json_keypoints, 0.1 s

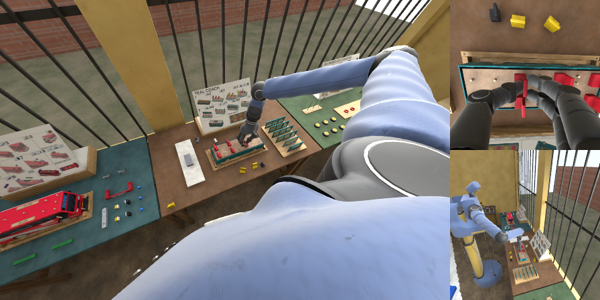R 569 -422 127, 1 8 -100, 10 99 8, 2, tips 0 -13 176, 15 11 178, -15 12 178. Base. Head -27 57. Camera 118 -42 912, 49 -25 -84, -46 -89 0
{"arm": {"points": [567.2, -430.9, 246.3, 567.4, -432.4, 125.8, 569.6, -410.7, 127.5], "thumb": [0.0, -12.5, 176.1], "index": [15.2, 11.3, 178.1], "middle": [-15.2, 12.4, 177.8]}, "base": [0.0, 0.0, 0.000], "head": [-0.478, 0.987]}

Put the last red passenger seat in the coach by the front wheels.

{"arm": {"points": [567.5, -431.8, 241.6, 568.1, -431.7, 121.1, 570.1, -411.9, 122.8], "thumb": [0.0, -2.3, 171.7], "index": [15.2, 2.0, 174.3], "middle": [-15.2, 4.4, 174.7]}, "base": [0.1, 0.0, 0.000]}
